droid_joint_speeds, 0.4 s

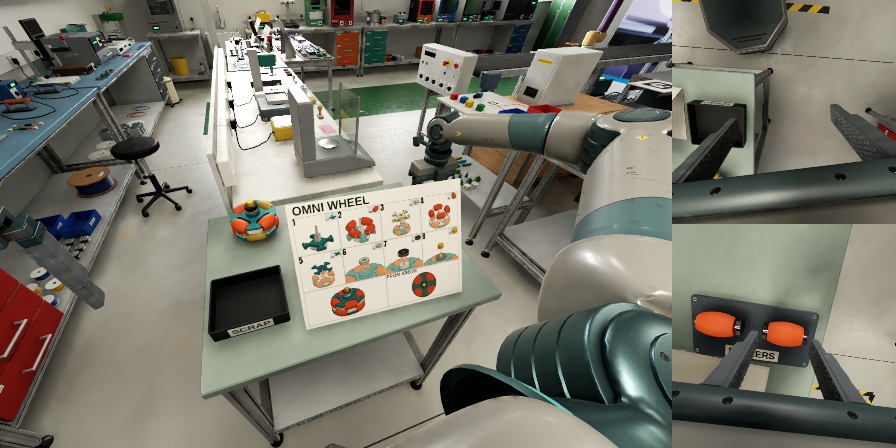R joints 107 73 -121 85 -83 75 22, 550 -621 78, 0 1 -100, -22 -98 -1, 72. L joints 109 46 -82 126 -67 99 -97, 449 201 307, 0 0 -100, 0 100 0, 128. Torso joints 757. Base. Head -31 42. Camera 127 -44 608, 63 -38 -68, -51 -86 0

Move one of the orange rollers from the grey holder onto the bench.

[-0.10, -0.01, -0.01, -0.01, -0.01, -0.11, 0.00, 0.44, 0.00, 0.00, 0.00, 0.00, 0.00, 0.00, 0.00, 0.00, 0.000, 0.000, 0.000, 0.000, 0.00, 0.00]
